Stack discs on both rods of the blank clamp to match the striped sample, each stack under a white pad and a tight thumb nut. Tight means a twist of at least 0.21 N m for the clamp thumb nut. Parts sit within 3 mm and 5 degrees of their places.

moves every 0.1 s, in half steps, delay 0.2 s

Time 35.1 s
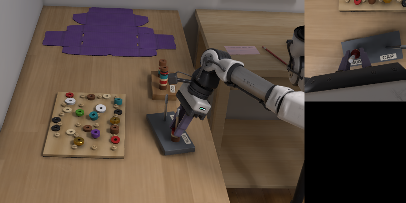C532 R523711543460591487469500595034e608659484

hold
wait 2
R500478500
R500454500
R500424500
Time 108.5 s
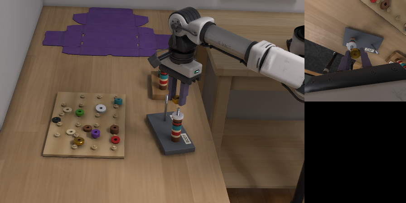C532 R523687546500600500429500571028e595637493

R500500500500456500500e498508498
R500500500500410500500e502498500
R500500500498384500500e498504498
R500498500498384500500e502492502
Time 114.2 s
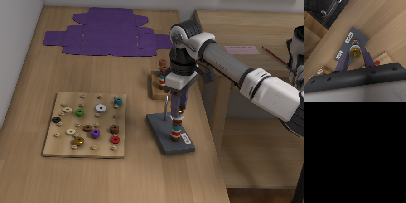C532 R525694544500600500452500412038e592656488

hold
hold
R500500500500454500500
R500500500500408500500
R500500500500382500500e516456505
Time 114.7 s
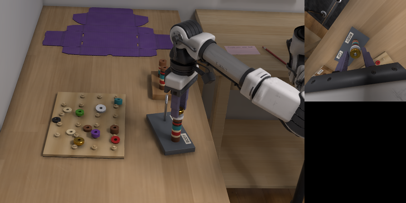C532 R525694544500600500454500411038e593656488

R500500500500380498500
R500500500500380498500
R500500500500380498500
R500498500500380500500
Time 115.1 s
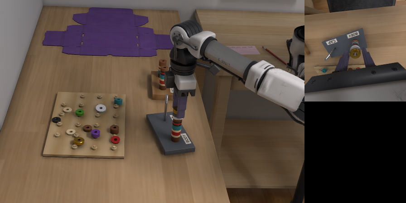C532 R525694544500600500540500409038e595647489

R500498500500380500500
R500500500500380500500e508478506
R500500500500380498500e504486504
R500500500500380498500e498506498
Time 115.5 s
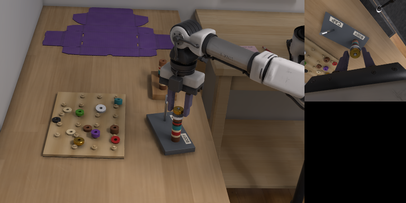C532 R524694544500600500595500468038e598640491

R500498500500380498500
R500500500500380500500e502500500
R500500498498380500500e502496500
R500500500500380500500e498508498
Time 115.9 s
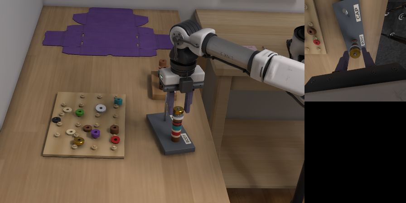C532 R525694544500600500588500548038e598639491

R500500500500380498500e500498500
R500500500500380498500e498504500
R500500500498380498500e500498500
R500500500498380500500e500504498
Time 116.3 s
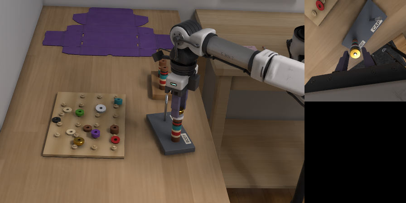C532 R525694544500600500524500597038e598639491

R500500500498380500500e500500500
R500500500500380500500e500504498
R500500500500380500500e502498500
R500498500500380498500e498504498
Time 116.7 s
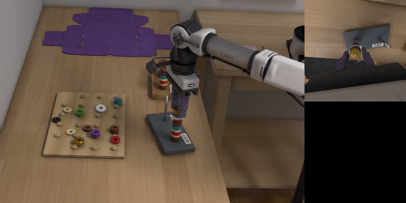C532 R524694544500600500445500583038e598640491

R502500500500380498500e498500502
R500500502500380498500e502492502
R500500500498380500480e500496502
R500498500498380500500
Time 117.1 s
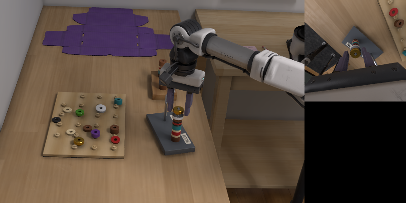C532 R525694544500600500403500526038e598640491

R500500500500388500500
R500500500500426498500e508474508
R500500500500476500500
R500500500500538500500
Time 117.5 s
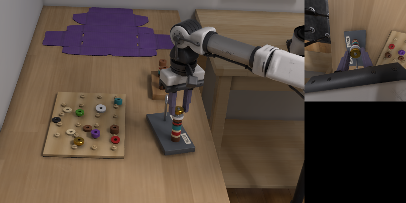C532 R524694544500600500415500447028e599635493

R500500500502584500500
R500500500502608500500
R500500500500614500500
R500500500500614502500e486548488
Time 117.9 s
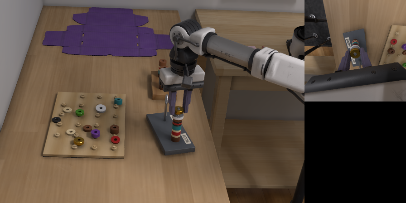C532 R524694544500600500402500479028e598638492

R500500500500614502500
R500500500502614502500
R500500500500614500500
R502500500500612500500e498510498
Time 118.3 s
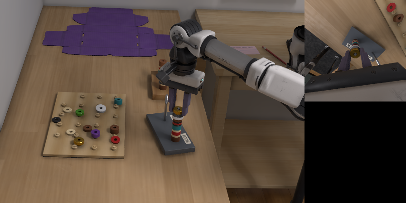C532 R524694544500600500422500562028e595649489

R502500500502612500500
R502500500502614500500e504494500
R502500500502614500500e504494500
R502500500500614502500
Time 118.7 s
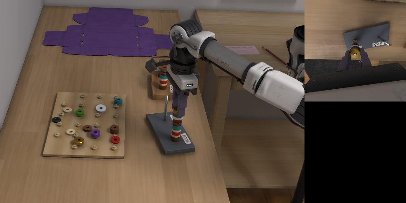C532 R524694544500600500478500598028e594651489

R502500500500614502500e502500500
R502500500500614500500e500500500
R502500500500612500500e498504500
R500500500500614500500e500498500
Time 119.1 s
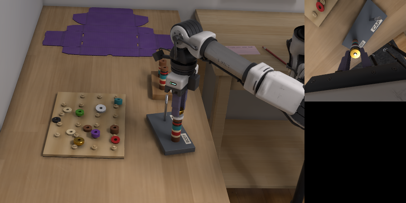C532 R524694544500600500554500584028e594651489

R500500500500614500500
R500500500500614500500e502496500
R500500500500614500500e502498500
R500500500500614500500
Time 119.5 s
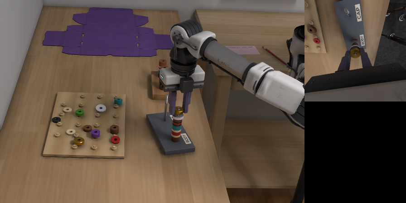C532 R524694544500600500599500513028e594652489

R500500500500612500500e500498500
R500500500502612500500e502496500
R500500500502614502500e506490500
R500500500502614502500e502498500
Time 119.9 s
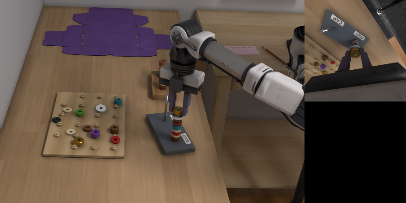C532 R525694544500600500580500440028e594651489

R500500500500614502500
R500500500500614500500e500498500
R500500500500614500514e500500500
R500500500500612502510
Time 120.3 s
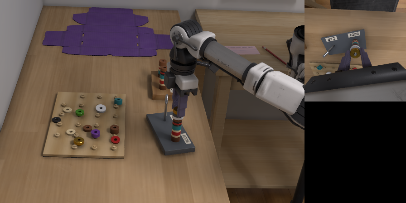C532 R525694544500600500523500403028e594651489

R500500500500606502500
R500500500500570500500
R500500500500530500500
hold
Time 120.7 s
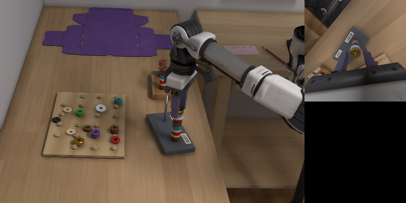C532 R525694544500600500451500413042e593654488

R500500500500500500500
R500500500
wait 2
R500500500500456500500
R500500500500412500500e512468502
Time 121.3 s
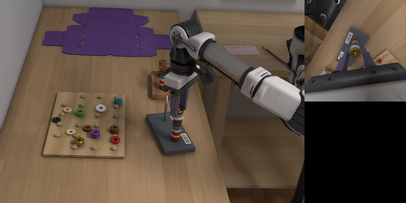C532 R525694544500600500446500416038e593655488

R502500500500388498500
R502500500500388498500
R500500500500386500500
R500500500500386500500e516456509
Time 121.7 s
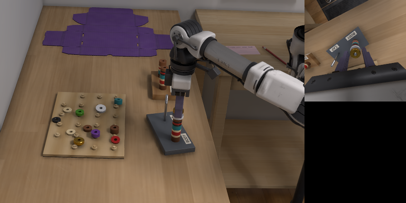C532 R525694544501600500510500400038e595649489

R500500500500386500500
R500500500500388498500
R500500500500388498500e504484504
R500500500500386500500e504492502
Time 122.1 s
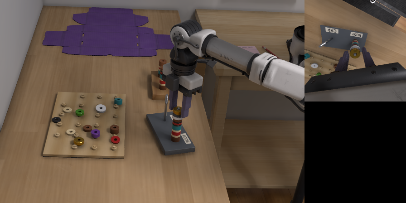C532 R525694544500600500571500429038e597642490

R500500500500386500500e498510498
R500500500500386500500
R500500500500388498500e498502500
R500500500500386498500e500498500
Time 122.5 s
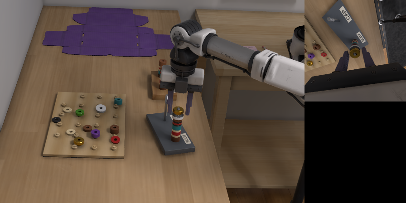C532 R525694544500600500600500500038e598640491

R500500500500386500500e498512496
R500500500498386500500e500500500
R500500500498388500500e500496502
R500500500500388498500e498502500
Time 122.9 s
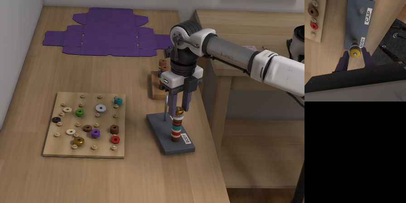C532 R525694544500600500564500577038e598640491

R500500500500386500500
R500500500500386500500e500502500
R500498500500386500500e500496502
R500500500500388498500e496514496
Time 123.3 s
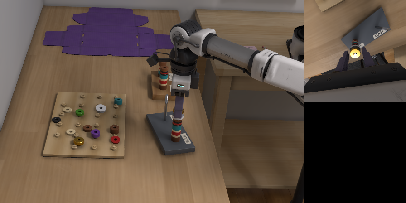C532 R525694544500600500491500600038e598638491

R500500498500386498500e500496502
R500502500500386500500e500502500
R500500500498386500500e500494502
R500500500498388498500e496506498
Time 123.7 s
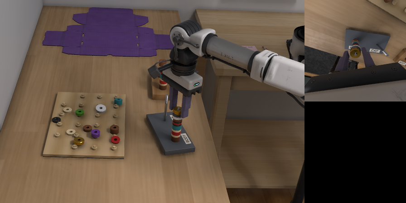C532 R525694544500600500430500572038e598640491

R500500500500388498500e498502500
R500500500500386500480
R500500500500386500500e510468510
R500498500500394498500e502490504
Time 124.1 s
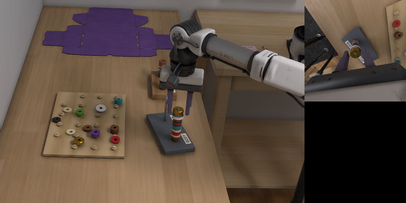C532 R524694544500600500400500502038e598640491

R500500500500430498500e496510496
R500500500500478500500
R500500500500538500500
R500500500500584500500
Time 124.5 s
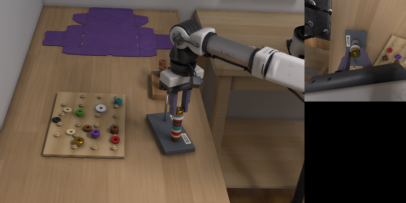C532 R525694544500600500416500446028e598638492

R500500500500608500500
R500500500500614502500
R500500500500614502500e494532492
R500500500502614502500
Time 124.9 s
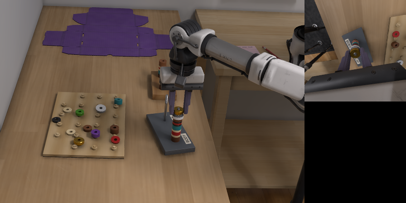C532 R524694544500600500400501508028e596644490

R500500500502614500500
R502500500500614500500
R502500500500612502500e496522496
R502500500502612502500e502500500
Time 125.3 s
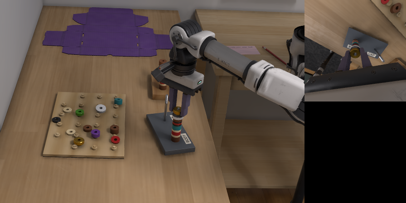C532 R524694544501600500428501569028e595649489

R502500500502614500500e504494500
R502500500500614500500
R502500500500614500500e502496500
R502500500500614500500e502496500
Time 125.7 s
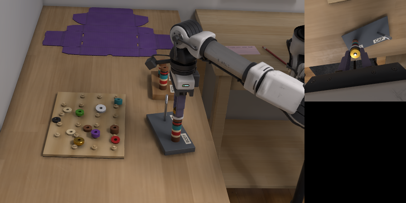C532 R524694544500600500507500600028e594652489

R502500500500614500500e500502500
R502500500500614500500e502498500
R502500500500612500500
R502500500500612500500e500498500
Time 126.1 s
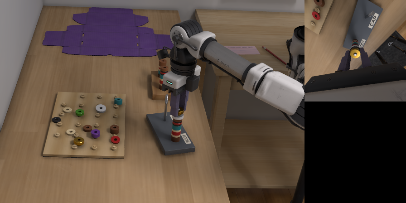C532 R524694544500600500569500573028e594652489

R502500500500614500500e502496500
R500500500502614500500
R500500498502614500500e502498500
R500500498500614500500e500498500
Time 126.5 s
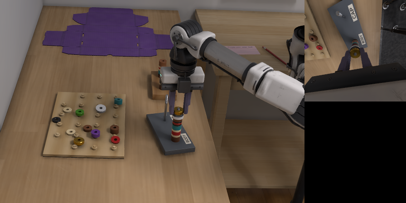C532 R524694544500600500600500494028e594652489

R500500500500614502500e500500500
R500500500500612502500e502498500
R500500500500612502500e500502500
R500500500500614502500e506490500
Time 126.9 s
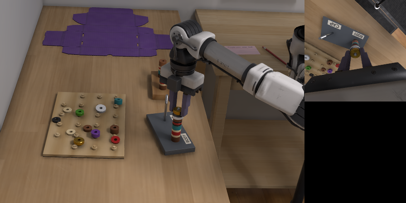C532 R525694544500600500566500425028e594652489

R500500500500614500500e500498500
R500500500500614500514
R500500500502614500510
R500500500502606500500
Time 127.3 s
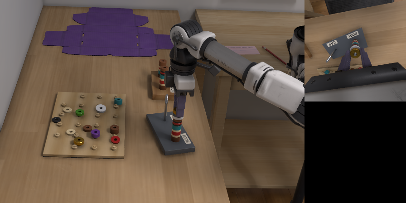C532 R525694544500600500494500400028e594652489

R500500500500570500500
R500500500500530500500
hold
hold
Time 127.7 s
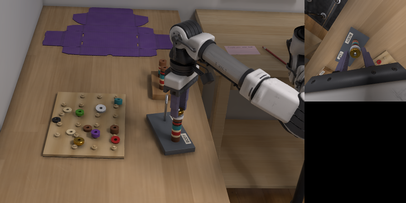C532 R525694544501600500446500416038e592657488

hold
hold
R500500500500456500500e508480500
R500500500500414500500
R500500500500388500500
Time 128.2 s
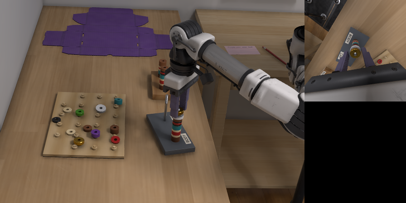C532 R525694544501600500454500411038e592656488

R500500500500386500500
R500500500500386498500
R500500500500388498500
R500500500500388498500e514454510
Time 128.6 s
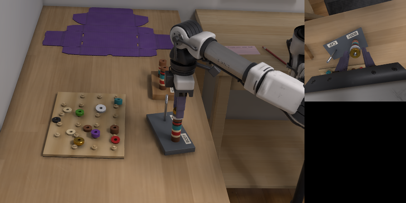C532 R525694544500600500520500402038e595651489

R500500500500386500500
R500500500500386500500
R500500500500386500500e504486504
R500500500500388498500e502492502
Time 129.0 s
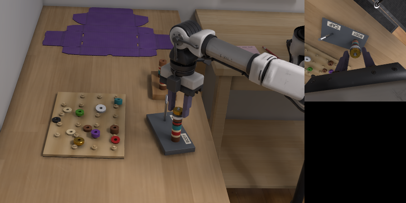C532 R524694544500600500588500453038e598640491

R500500500500388498500e500502498
R500500500500386498500e500498500
R500500500500386500500e498508498
R500500500498386500500e500502500
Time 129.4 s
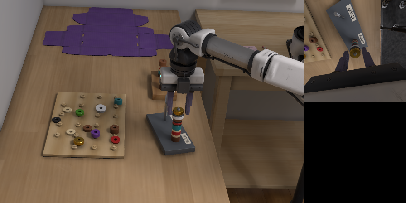C532 R524694544500600500596500528038e598639491

R500500500498388500500e502494502
R500500500500388498500e500500500
R502500500500386498500e500500500
R500500500500386500500e498508498
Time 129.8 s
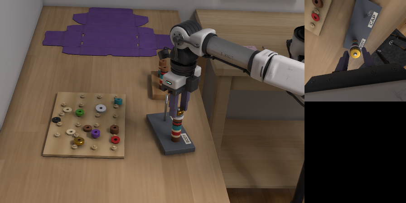C532 R524694544500600500548500588038e598639491

R500500500498386500500
R500500500500388500500e500504498
R500500500500386498500e500500500
R500500500500386500500e496516496
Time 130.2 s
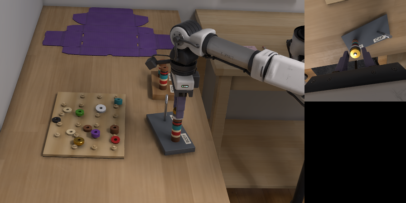C532 R525694544500600500472500596038e598639491

R500500500498386498500e498496502
R500500500500388500500e498502500
R500500500500388500500e502496500
R500500500500386500500e502494502
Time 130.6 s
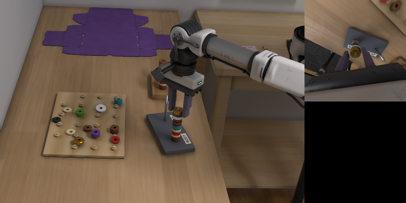C532 R524694544500600500413500549038e598639491

R500500500500386498480e498498502
R500500500500386498500e502490504
R500500500500394498500
R500500500500430500500
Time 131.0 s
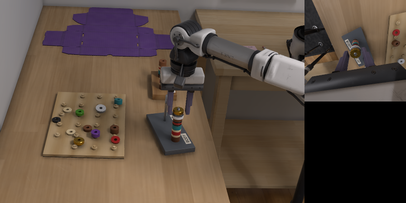C532 R525694544500600500404500473038e598639491

R500500500500478500500
R500500500500538500500
R500500500500584500500
R500500500500610500500e487548484
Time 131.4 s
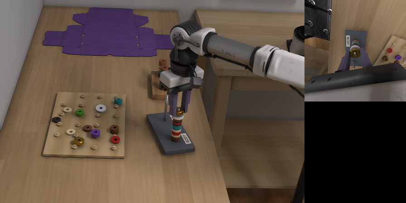C532 R524694544500600500415500448028e599635493

R500500500500614502500
R500500500500614502500
R500500500502612502500
R500500500502614500500
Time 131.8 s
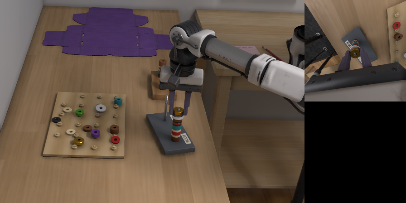C532 R524694544500600500402500518028e596643490

R500500500500614500500
R500500500500614502500e498514498
R500500500500612502500
R502500500502612500500e500508498
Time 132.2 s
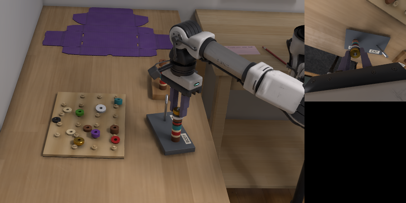C532 R524694544500600500451500587028e594651489

R502500500502614500500e502496500
R502500500502614500500
R502500500500614502500e502500500
R500500500500614500500e502496500
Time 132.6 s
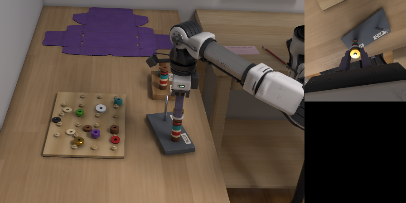C532 R524695544500600500517500599028e594651489

R500500500500614500500
R500500500500614500500e502496500
R500500500500614500500e500498500
R500500500500612500500e498502500
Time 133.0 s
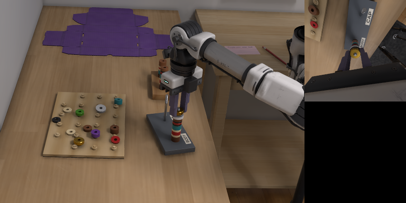C532 R524695544500600500582500558028e594652489

R500500500500612500500e500498500
R500500500502614500500
R500500500502614502500e504496500
R500500500502614502500e504496500
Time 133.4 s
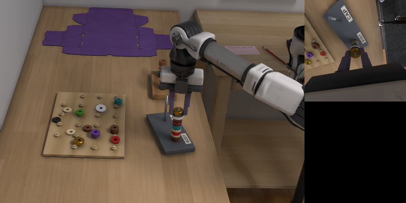C532 R524695544500600500599500484028e594652489

R500500500500614502500
R500500500500614502500e500500500
R500500500500614500500e500498500
R500500500500612502500
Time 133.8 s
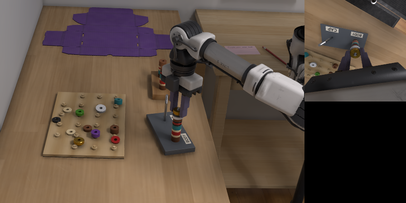C532 R525695544500600500550500413028e594652488

R500500500500614502514
R500498500500614500510
R500498500500606500500
R500498500500570500500
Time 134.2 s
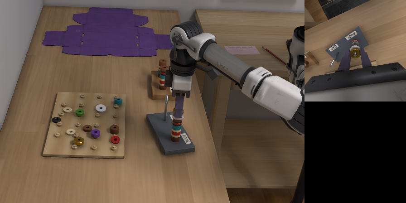C532 R525695544500600500474500403028e592657488

hold
hold
hold
hold
